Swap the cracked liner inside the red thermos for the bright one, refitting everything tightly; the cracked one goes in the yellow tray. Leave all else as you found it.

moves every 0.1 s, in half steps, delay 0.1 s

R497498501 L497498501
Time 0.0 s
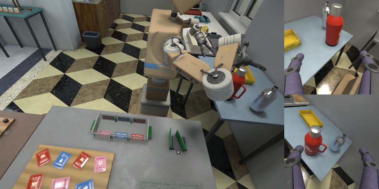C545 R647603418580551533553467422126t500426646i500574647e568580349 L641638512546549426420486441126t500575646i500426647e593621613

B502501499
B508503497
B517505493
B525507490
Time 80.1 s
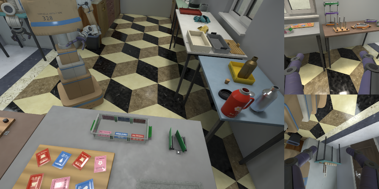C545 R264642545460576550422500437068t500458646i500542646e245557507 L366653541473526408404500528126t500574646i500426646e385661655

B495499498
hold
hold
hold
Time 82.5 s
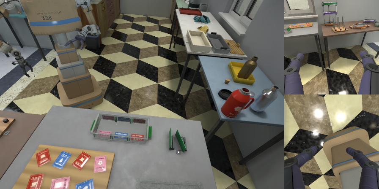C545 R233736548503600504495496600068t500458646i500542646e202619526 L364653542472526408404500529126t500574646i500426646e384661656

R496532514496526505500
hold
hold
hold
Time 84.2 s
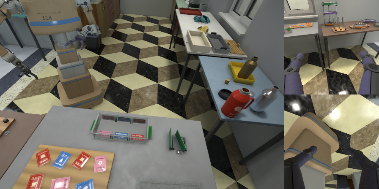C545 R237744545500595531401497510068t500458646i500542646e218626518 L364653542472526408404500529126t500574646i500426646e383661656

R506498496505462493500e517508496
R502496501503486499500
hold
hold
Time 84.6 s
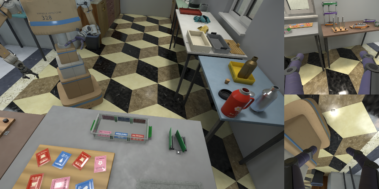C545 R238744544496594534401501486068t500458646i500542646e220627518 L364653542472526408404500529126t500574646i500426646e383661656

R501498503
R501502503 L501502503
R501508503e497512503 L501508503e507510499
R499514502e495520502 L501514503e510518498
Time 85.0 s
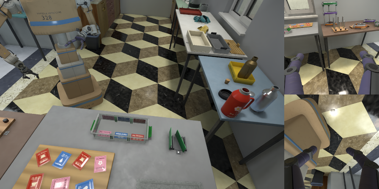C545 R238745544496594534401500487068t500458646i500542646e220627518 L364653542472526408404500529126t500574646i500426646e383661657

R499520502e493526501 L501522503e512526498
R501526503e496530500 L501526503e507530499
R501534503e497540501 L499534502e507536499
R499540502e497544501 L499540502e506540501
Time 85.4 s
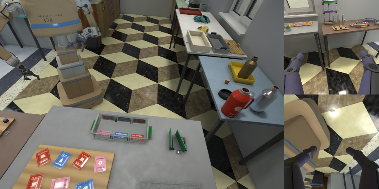C545 R238750544496594534401500487068t500458646i500542646e219632518 L364659542472526408404500529126t500574646i500426646e385666657

R499546502e499550502 L501546503e504542502
R499552502e501554503 L501552503e500544504
R502550501e503552503 L501550503e498544504
R501544503e500550500 L501548503e502544501
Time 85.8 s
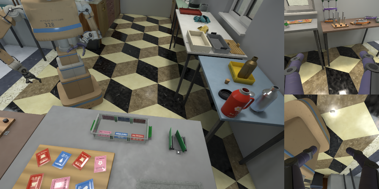C545 R237760544496594534401500487068t500458646i500542646e219642519 L364669542472526408404500529126t500574646i500426646e385674657

R499542502e498548499 L501544503e504544500
R499540502e498546499 L501542503e504542500
R499542502e500546500 L501542503e503542499
R501538503e498544499 L499538502e503542497
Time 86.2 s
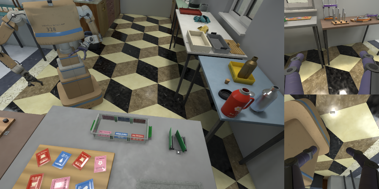C545 R238771545496594534401500487068t500458646i500542646e219654519 L364680542472526408404500529126t500574646i500426646e386685658

R499540502e498544499 L499540502e503542497
R499540502e498544499 L501540503e505544498
R499540502e498546499 L501542503500500500500e504544500
R501540503e498546499 L501542503e503544497
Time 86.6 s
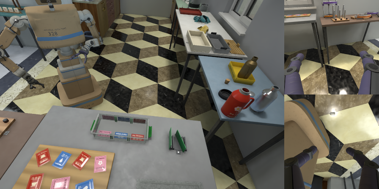C545 R237779545496594534401500487068t500458646i500542646e218661519 L364687542472526408404500529126t500574646i500426646e386692658

R501542503e500548500 L501544503e503544499
R500542500e501548498 L501542503e503544499
R500540500e499546497 L499540502e503544499
R500542500500498500500e501548498 L499544502e503544499
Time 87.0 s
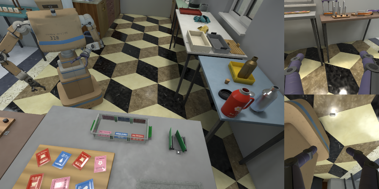C545 R237788545496594534401500487068t500458646i500542646e218670519 L364697542472527408404500529126t500574646i500426646e387701658

R499542502e500548500 L501542503e503544499
R499540502500500500500e498546499 L501540503e503544499
R501540503e497544497 L501540503e503544497
R502542501e499546497 L499542502e503544499
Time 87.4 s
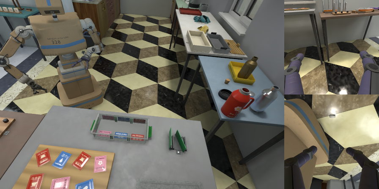C545 R237797545495594535401500486068t500458646i500542646e218680518 L364706542472527408404500529126t500574646i500426646e387710658

R501542503e499546497 L499544502e503544499
R499544502e499548497 L499544502e502544501
R500540500e499546497 L501542503e503544499
R499542502e499546497 L501542503e503544499
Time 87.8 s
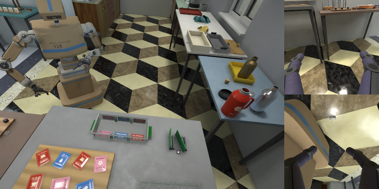C545 R237806545495594535401500486068t500458646i500542646e217689518 L364715542472527408404500529126t500574646i500426646e387719659

R499544502e499548497 L501546503e503544499
R500540500e499546497 L499540502e503544497
R500540500e496546498 L499540502e503544497
R502544501e498548499 L501544503e503544499
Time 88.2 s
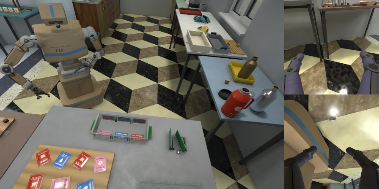C545 R237815545495594535401500486068t500458646i500542646e217699517 L364724542472527408404500529126t500574646i500426646e388728659

R499544502e499548497 L501544503e503544499
R499544502e499548497 L501544503e503544499
R500542500e499546497 L500542500e503544499
R500542500e499546497 L499542502e501542498
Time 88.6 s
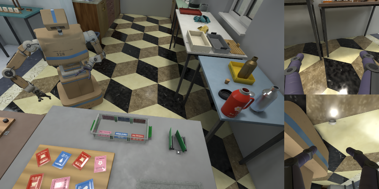C545 R237825545495594535401500486068t500458646i500542646e216708517 L364734542472527408404500529126t500574646i500426646e388737659

R500540500e499546497 L499542502e503544499
R502540501e499546497 L501542503e503542499
R502542501e499546497 L501544503e503542499
R500544500e498548499 L501550503503500503500e503544499
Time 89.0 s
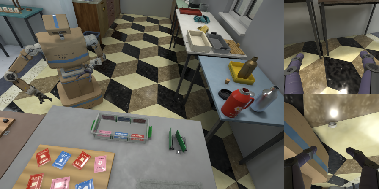C545 R237834545495594535401500486068t500458646i500542646e216717516 L364743542472527408404500529126t500574646i500426646e388746659

R500538500e494544498 L498548504e503544499
R500532500e493540497 L498544504504500502500e504544495
R501526498e493532497 L498538504504500502500e504538495
R503518499e496524498 L499526502504500502500e503526497
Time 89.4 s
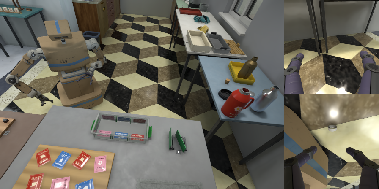C545 R238842545495594535401500486068t500458646i500542646e215727516 L364753543471529409404498529126t500574646i500426646e389754659

R501510498e497516501 L501518503e501514498
R500504500 Le500506500
hold
R502498501498500499500
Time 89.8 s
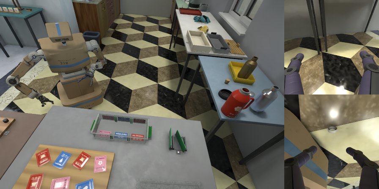C545 R238844544495594534401500486068t500458646i500542646e214730516 L364756543471529409404497529126t500574646i500426646e389758659

L499500502
hold
R499500502500502500500
R497504503500520500500
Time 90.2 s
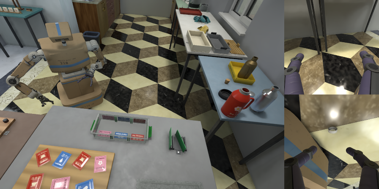C545 R238844544496594534401500486068t500458646i500542646e214730516 L364756543471530409404497529126t500574646i500426646e389758659

R494508504499542502500
R486514507499572502500
R484520511497596501500
R480524511497610503500
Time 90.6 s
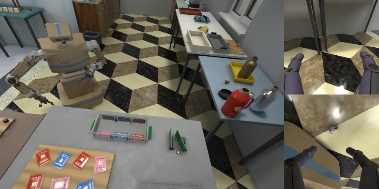C545 R236847546510594532405499531068t500458646i500542646e209729521 L364756543471530409404497529126t500574646i500426646e389758659

R482524512497614503500
R482524512497614503500
R485524515495614502500
R490524518497612503500
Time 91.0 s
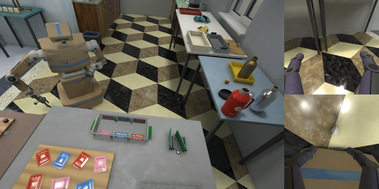C545 R234852547525595518447498585068t500458646i500542646e204730528 L364756543471530409404497529126t500574646i500426646e389758659

R495524522497614503500
R499524522498612504500
R502522525498614504500
R509522526500612504500
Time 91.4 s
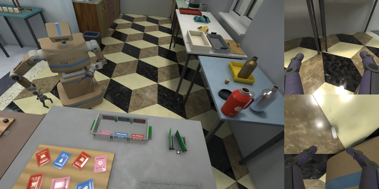C545 R233858550528596495523498597068t500458646i500542646e202735542 L364756543471530409404497529126t500574646i500426646e389758659

R510524528500612504500
R510526526501610503500e528538575
R510528526501610503500e536540572
R510532517501590503500
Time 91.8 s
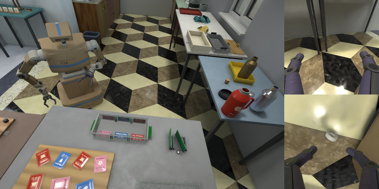C545 R234863555515596478586499552068t500458646i500542646e205742558 L364756543471530409404497529126t500574646i500426646e389758659

R506536511501560503500
R502528505499532502500
R502512501499512502500
hold
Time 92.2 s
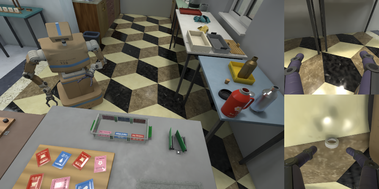C545 R235869557504597474599500516068t500458646i500542646e213749567 L364756543471530409404497529126t500574646i500426646e389758659

hold
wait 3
R499498497
hold
hold
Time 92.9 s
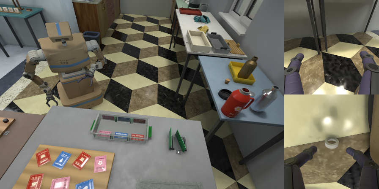C545 R235869557504597475599500516068t500458646i500542646e213749567 L364756543471530409404497529126t500574646i500426646e389758659

hold
R502512496t500501500i500498500
R501526492t500511499i500485499
R503534488500498500500t500504500i500496500
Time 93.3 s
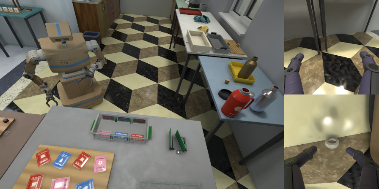C545 R235870556504597475599500516068t500458646i500542646e214750567 L364756543471530409404497529126t500574646i500426646e389758659

R502534490t500513498i500481497
R504532491t500497501i500504501
R503528493
R501524494t500494501
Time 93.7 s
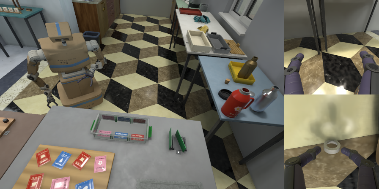C545 R235878554504597475599500517044t500468645i500528645e222755567 L364756543471530409404497529126t500574646i500426646e389758659

R501522494
hold
hold
R500498500
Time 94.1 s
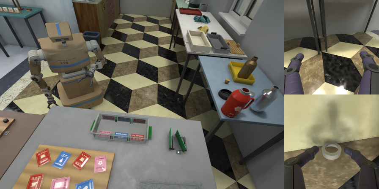C545 R236882553504597475599500517059t500462646i500537647e229759567 L364756543471530409404497529126t500574646i500426646e389758659

hold
Rt500505500i500495500
hold
Rt500505500i500495500
Rt500505500i500495500
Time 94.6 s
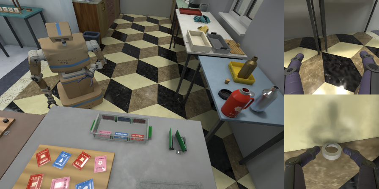C545 R236882553504597475599500517051t500466646i500534647e229759567 L364756543471530409404497529126t500574646i500426646e389758659

Rt500505500i500495500
Rt500505500i500494500
Rt500505500i500494500
Rt500501500i500498500
Rt500504499i500494498
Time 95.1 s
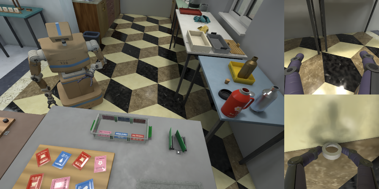C545 R236882553504597475599500517041t500471646i500529647e229759567 L364756543471530409404497529126t500574646i500426646e389758659

Rt500507498i500489497
Rt500510497i500486496
hold
Ri500486496
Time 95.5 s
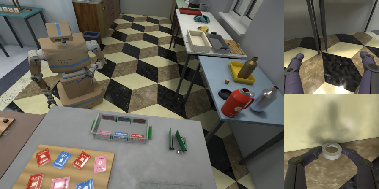C545 R236882553504597475599500517039t500472646i500528647e229759567 L364756543471530409404497529126t500574646i500426646e389758659

R500496500
R500494500t500509498
R498484499
R498472499
R494454499
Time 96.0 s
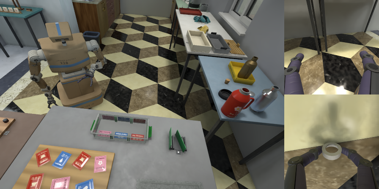C545 R236881553504597475599500517039t500472646i500528646e227758567 L364756543471530409404497529126t500574646i500426646e389758659

R491438496498500499500
R490428493
R488422493
R488430493
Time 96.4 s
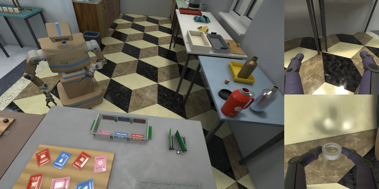C545 R234870552504597475599500517039t500472646i500528646e213750565 L364756543471529409404497529126t500574646i500426646e389758659

R491442496
R494466498
R498486499
hold
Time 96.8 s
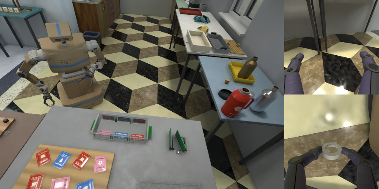C545 R233859551504597475599500517039t500472646i500528646e204741562 L364756543471530409404497529126t500574646i500426646e389758659

hold
hold
R500494500 L500494500
R501488498e499490497 L500488500e509490500
R501482498e500484500 L499480502e511480500
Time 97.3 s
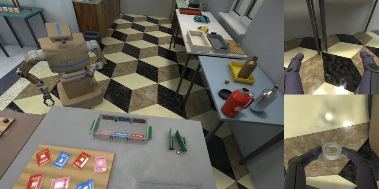C545 R232858551504597474599500517039t500472646i500528646e203741562 L364756543471529409404497529126t500574646i500426646e389758659

R501474498e500476504 L501472503e508474501
R500468500e497470507 L501468503e509470500
R501462498e497464507 L502460501e509464500
R500456500e496458509 L500454500e510458498
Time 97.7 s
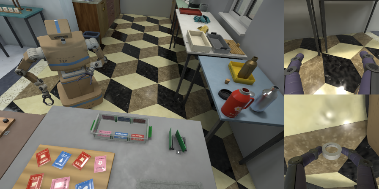C545 R233853550504596474599500517039t500472646i500528646e203736563 L364750543471529409404497529126t500574646i500426646e391753659

R500448500498500499500e494452508 L499448502e512454498
R503442499e491448507 L499442502498500499500e515452496
R502444501e491450505 L502444501e515456496
R500448500e491452505 L502446501e511456494
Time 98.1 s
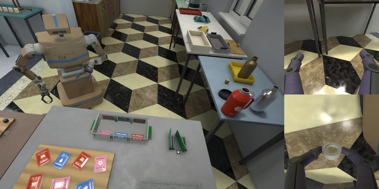C545 R233842550505596474599500517039t500472646i500528646e202727564 L364739543471529409404497529126t500574646i500426646e393744658

R499454502e496456505 L499454502e508458497
R499454502e496458505 L499456502e505456498
R500454500e496456505 L499454502e505456498
R500456500e498458506 L499456502e504456500
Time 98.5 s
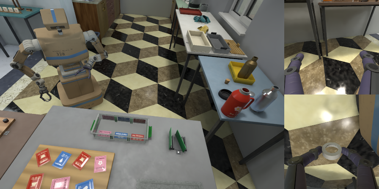C545 R233833550505596474599500517039t500472646i500528646e201718565 L364730543471529409404497529126t500574646i500426646e395736658

R500456500e498458506 L499456502e505456498
R499456502e498458506 L501456503e504456500
R500452500e496456505 L501452503e505456498
R500458500e498460504 L499458502e503458499
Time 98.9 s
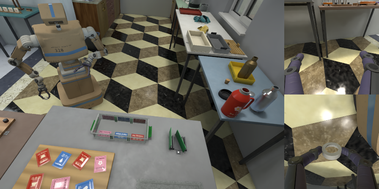C545 R233824550505596473599500517039t500472646i500528646e200709566 L364721543471529409404497529126t500574646i500426646e396727657

R500460500e498460504 L500460500e503458499
R499456502e497458503 L500454500e503456497
R499452502e496454505 L501452503e503454497
R499454502e498456506 L501454503e503456499
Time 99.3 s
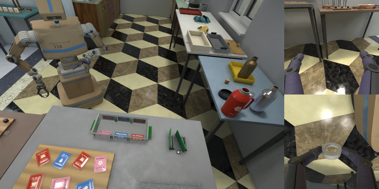C545 R233816550505596474599500517039t500472646i500528646e200701567 L364712543471529409404497529126t500574646i500426646e397718657

R499456502e498458506 L501458503e502456501
R500456500e498458504 L499458502e503456499
R500454500e498456504 L499456502e503454499
R499454502e498456504 L499454502e502454501
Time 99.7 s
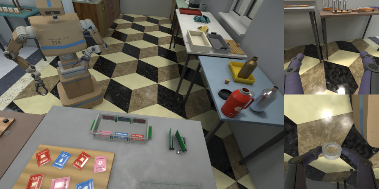C545 R233807550505596473599500517039t500472646i500528646e199692568 L364704543471529409404497529126t500574646i500426646e397709657

R499454502e498456504 L501454503e503456499
R499454502e497456503 L501454503e503456499
R499456502e498458504 L501456503e503458499
R501456503e498458504 L499456502e501456498
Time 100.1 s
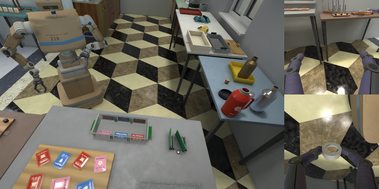C545 R233798550505596474599500517039t500472646i500528646e199683569 L364695543471529409404497529126t500574646i500426646e398700657

R502458501e500460504 L499458502e500456500
R500454500e498456504 L499454502e503456499
R499456502e498458504 L501456503e503456499
R499454502e497456503 L501454503e503458497
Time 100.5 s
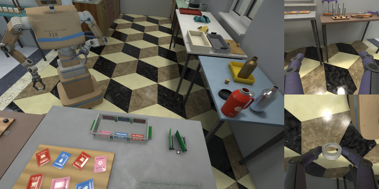C545 R233789550505596474599500517039t500472646i500528646e199675570 L364687543471529409404497529126t500574646i500426646e398691657

R501458503502500501500e498460504 L499458502502500501500e501458498
R499456502e498458504 L499456502e499458497
R499456502e500458504 L500456500e500456500
R499454502e498456504 L502454501e501454503
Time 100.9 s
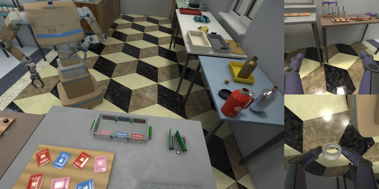C545 R233781551504597474599500517039t500472646i500528646e198666570 L364678543471530409404497529126t500574646i500426646e398682657

R502452501e498456504 L501454503e502454501
R501452503e498456504 L501452503e501454503
R499452502e498456504 L499454502e501454503
R499454502e498456504 L499454502e500456500
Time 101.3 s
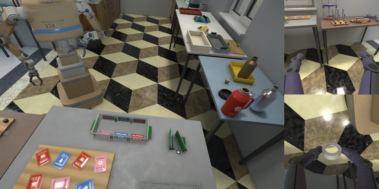C545 R233772551504597474599500517039t500472646i500528646e198657571 L364669543471530409404497529126t500574646i500426646e398673657

R500452500e498456504 L499454502e502456501
R499458502e500460504 L499456502e499456502
R499462502e505462504 L501462503e496456505
R501468503e508466506 L501468503e492458508
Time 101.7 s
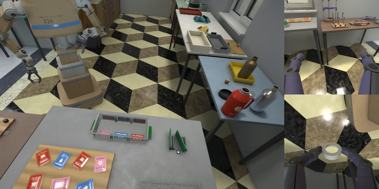C545 R232763551504597474599500517039t500472646i500528646e198648572 L364660543471530409404497529126t500574646i500426646e398664657

R502476501e505476504 L501476503e496470505
R499482502e500484504 L499484502e499482502
R499488502e498492504 L499490502e503492499
hold
